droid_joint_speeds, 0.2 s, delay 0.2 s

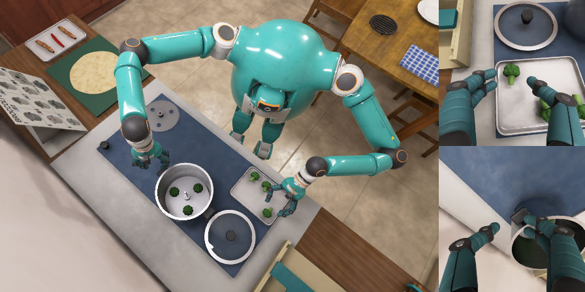R joints 97 73 -70 86 -81 90 94, 540 -308 222, 8 4 -100, -52 86 -1, 40, tips 0 -29 145, 12 28 146, -12 28 146. L joints 51 63 -45 125 -135 66 -48, 497 159 82, 57 -28 -77, -47 -88 -2, 50, tips 0 34 146, 12 -33 147, -12 -33 146. Torso joints 467. Base. Camera 731 -32 1028, -39 -10 -92, -33 94 4

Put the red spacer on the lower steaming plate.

[-0.39, 0.53, 0.00, 0.23, 0.04, -0.24, -0.38, 0.68, 0.000, 0.000, 0.000, 0.000, 0.000, 0.000, 0.000, 0.000, 0.000, 0.00, 0.00, 0.00, -0.01, 0.00, 0.00, 0.00, 0.60, 0.000, 0.000, 0.000, 0.000, 0.000, 0.000, 0.000, 0.000, 0.000, 0.000, 0.000, 0.000, 0.00]
